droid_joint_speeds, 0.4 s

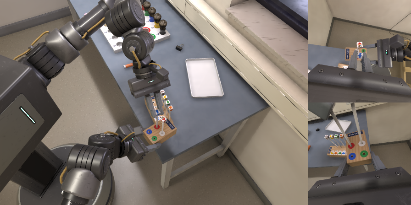R joints 88 -3 -78 101 -61 -33 -59, 487 212 168, 39 68 -62, 87 -50 0, 60. L joints 127 58 -93 127 -69 13 -51, 490 252 282, 45 -39 -81, -65 -76 1, 14. Torso joints 568. Camera 638 -81 892, -23 49 -84, 91 42 0

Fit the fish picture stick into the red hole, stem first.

[0.00, 0.00, 0.00, 0.00, 0.01, -0.01, -0.01, 0.55, 0.00, 0.00, 0.00, 0.01, 0.00, 0.00, 0.00, 0.75, 0.000]
